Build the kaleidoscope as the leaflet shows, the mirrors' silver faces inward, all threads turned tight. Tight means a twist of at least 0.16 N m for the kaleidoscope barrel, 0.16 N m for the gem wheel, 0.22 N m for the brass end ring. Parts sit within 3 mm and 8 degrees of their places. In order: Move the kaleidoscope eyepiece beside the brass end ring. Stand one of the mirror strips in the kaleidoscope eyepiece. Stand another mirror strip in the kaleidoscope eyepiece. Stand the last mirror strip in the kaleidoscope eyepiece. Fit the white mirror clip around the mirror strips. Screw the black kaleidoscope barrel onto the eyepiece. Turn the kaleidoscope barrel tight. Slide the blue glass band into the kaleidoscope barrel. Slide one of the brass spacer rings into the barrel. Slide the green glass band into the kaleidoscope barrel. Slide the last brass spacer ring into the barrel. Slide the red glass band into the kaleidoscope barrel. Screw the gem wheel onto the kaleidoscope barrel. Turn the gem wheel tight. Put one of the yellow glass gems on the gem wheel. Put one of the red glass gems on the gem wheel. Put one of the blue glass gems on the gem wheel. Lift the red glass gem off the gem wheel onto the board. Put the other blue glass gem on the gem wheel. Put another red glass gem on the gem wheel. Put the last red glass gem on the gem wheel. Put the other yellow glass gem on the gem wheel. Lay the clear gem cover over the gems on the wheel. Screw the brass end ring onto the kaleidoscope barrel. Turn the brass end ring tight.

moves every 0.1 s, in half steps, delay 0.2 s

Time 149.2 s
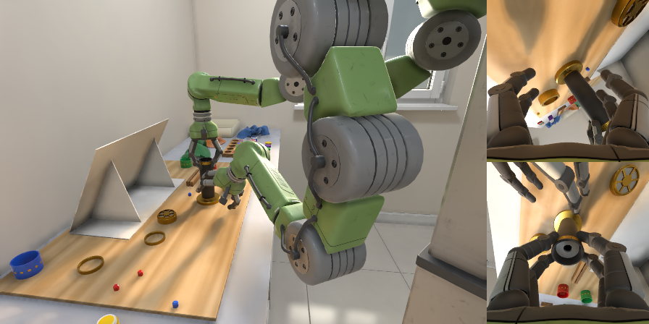C520 R467576457500600499400500501024t519480645i518520646m482522646r482478646e539507429 L477597442451567556414452482100t519558647i518442647m482442647r482558647e531567335

R508504500500612500500i504459477m504457475r504543476 L480512549545428468500
R506504499498610500500i504459476m504457475r504542476 L480510540537440474500
R506504499498610500500i504459476m504457475r504543476 L482508533529456480500
R507504498500612500500i504459477m504457475r504543476 L479512526517474490500
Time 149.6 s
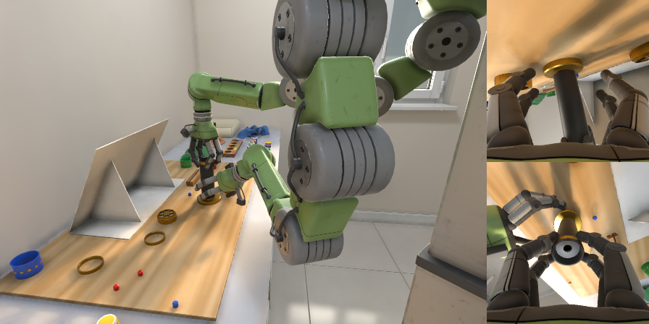C520 R467576458499600500433500575024t519480645i518520646m482522646r482478646e539511429 L472600452438562547432487428100t519558647i518442647m482442647r482558647e527568349

R507502498500612500500i504459477m504457475r504543476 L477518519507488496500
R507504498500610500500i504459477m504457475r504542476e498492500 L481516512e493512519
R505504497500606500500i504459476m504457475r504543476e500566500 L490512506t500494500i500503500m500503500r500497500e496510507
R505504495500590500500i504459477m504457475r504543476 L495504503t500488500i500508500m500508500r500491500e497502505
